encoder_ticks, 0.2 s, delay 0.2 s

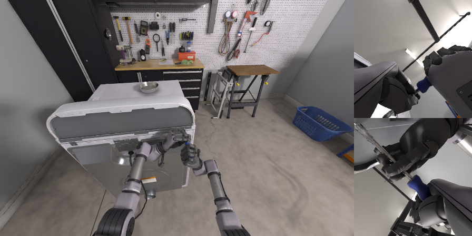R joints 36 -4 51 155 -98 85, 555 -75 966, -9 -28 96, -5 96 27, 0, tips 20 63 107, 22 41 65, 5 38 66, -11 36 62, -27 37 56. L joints 47 -5 47 122 -77 -95, 638 -57 907, 17 -98 -3, -1 3 -100, 0, tips 13 -43 123, 20 -47 125, 5 -48 124, -11 -45 120, -29 -53 109. Torso joints 262. Base. Head 0 40. Camera 243 1 1385, 76 0 -64, 0 -100 0
2453,1999,2628,3813,934,3020,0,20,63,107,22,41,65,5,38,66,-11,36,62,-27,37,56,2581,1994,2579,3439,1172,970,0,13,-43,123,20,-47,125,5,-48,124,-11,-45,120,-29,-53,109,262,0,0,2048,2049,2503

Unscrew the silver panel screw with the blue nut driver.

2459,2069,2897,3363,991,3178,0,26,83,89,21,42,60,5,41,62,-11,39,59,-27,38,55,2593,2004,2560,3445,1163,965,0,22,-83,98,18,-23,111,5,-39,119,-11,-42,118,-30,-52,109,263,0,0,2048,2049,2503
